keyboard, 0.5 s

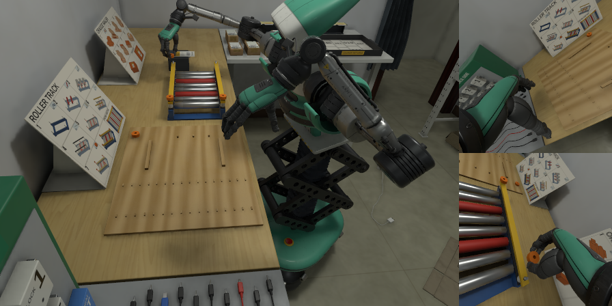R -258 560 1459, -1 100 0, -58 0 -81, 21, tips 15 28 125, 23 63 125, 6 64 125, -10 42 56, -22 41 51. L 69 408 613, 0 100 0, 99 0 11, 96, tips 15 12 123, 21 -106 124, 4 -106 125, -13 -107 122, -28 -104 102. Base. Camera 710, 3 62 78, 100 -4 0

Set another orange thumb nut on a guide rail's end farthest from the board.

R> d3 f9 w45 q4 x15 thumb -1 -1 0 index 1 1 0 middle 0 -1 -1 ring 0 1 -1
